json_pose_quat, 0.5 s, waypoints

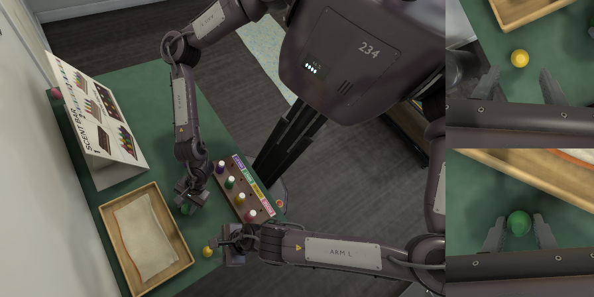R 454 -105 18, 33 7 -94, 20 -98 0, 38. L 489 68 76, 24 -24 -94, -72 -70 0, 56. Base. Camera 639 52 909, -45 -22 -87, -66 74 15
{"right": {"position": [0.454, -0.105, 0.018], "rotation": [0.019, -0.980, -0.098, -0.171], "gripper": 0.038}, "left": {"position": [0.489, 0.068, 0.076], "rotation": [0.065, 0.907, -0.384, 0.160], "gripper": 0.056}, "base": [0.000, 0.000, 0.000]}

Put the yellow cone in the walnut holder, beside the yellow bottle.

{"right": {"position": [0.453, -0.105, 0.036], "gripper": 0.022}}
